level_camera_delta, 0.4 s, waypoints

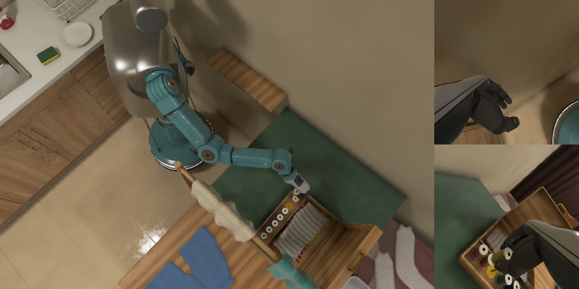R 268 1300 265, -1 99 -15, 77 -8 -63, 21, tips 15 27 124, 21 63 125, 4 63 126. L -285 1714 1133, -20 94 -27, -55 -34 -76, 30, tips 15 -24 124, 21 -69 125, 4 -69 125. Base. Camera 2226, -5 94 35, 100 6 0

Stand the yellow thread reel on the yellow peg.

R484520461499504500485t501507498i500496499m500496499 L500500500500500500501t500500500 B500500500
